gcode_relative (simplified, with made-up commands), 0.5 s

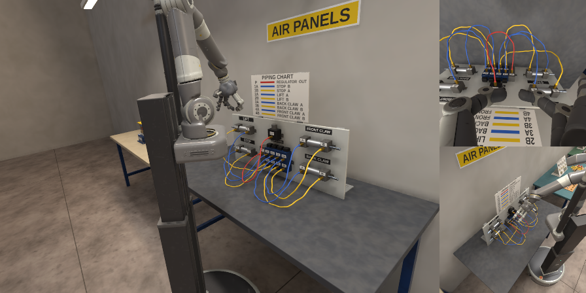R 225 391 468, 27 20 -94, -61 79 0, 20, tips 0 -23 158, 30 125 157, 0 21 160, -30 124 157. Base. Camera 176 -952 701, -4 95 -31, 100 1 -10

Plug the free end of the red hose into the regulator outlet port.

G91 G1 X-18.4 Y-1.8 Z14.6 A0.6 B-0.8 C0.0 S20.3
